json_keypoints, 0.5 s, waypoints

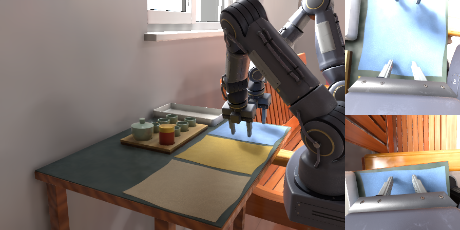R 373 -326 22, 0 -31 -95, -100 2 0, 52. L 377 -131 23, -1 -42 -91, -100 2 1, 51. Base. Camera 31 1024 411, 47 -84 -27, -87 -49 0
{"right": {"points": [373.9, -288.9, 135.7, 409.3, -327.1, 21.8, 337.5, -325.3, 21.5]}, "left": {"points": [378.4, -80.5, 131.7, 341.2, -130.0, 22.9, 412.5, -131.1, 22.4]}, "base": [0.0, 0.0, 0.000]}

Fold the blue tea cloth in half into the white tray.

{"right": {"points": [373.9, -289.0, 132.6, 409.4, -327.0, 18.7, 337.5, -325.4, 18.4]}, "left": {"points": [378.2, -80.3, 126.9, 341.1, -129.9, 18.1, 412.4, -131.0, 17.6]}}
